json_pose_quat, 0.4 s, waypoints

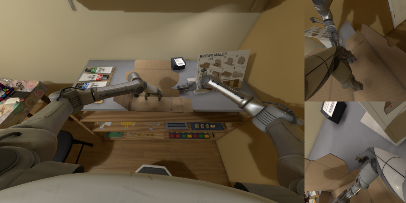R 734 -147 901, -5 97 -24, 58 -16 -80, 104, tips 9 -10 133, 25 112 135, 6 113 135, -11 113 131. L 630 47 854, 12 1 -99, -14 99 0, 78, tips 11 -4 134, 25 -99 136, 7 -99 135, -12 -100 131. Base. Head 5 53. Camera 131 6 1491, 60 5 -80, 9 -100 0
{"right": {"position": [0.734, -0.147, 0.901], "rotation": [0.593, -0.744, -0.257, -0.169], "gripper": 0.104, "thumb": [0.009, -0.010, 0.133], "index": [0.025, 0.112, 0.135], "middle": [0.006, 0.113, 0.135], "ring": [-0.011, 0.113, 0.131]}, "left": {"position": [0.630, 0.047, 0.854], "rotation": [0.059, -0.070, 0.996, 0.002], "gripper": 0.078, "thumb": [0.011, -0.004, 0.134], "index": [0.025, -0.099, 0.136], "middle": [0.007, -0.099, 0.135], "ring": [-0.012, -0.100, 0.131]}, "base": [0.000, 0.000, 0.000], "head": [0.089, 0.921]}

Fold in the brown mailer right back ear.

{"right": {"position": [0.731, -0.145, 0.900]}, "left": {"position": [0.631, 0.046, 0.842], "index": [0.025, -0.098, 0.136]}, "head": [0.091, 0.920]}
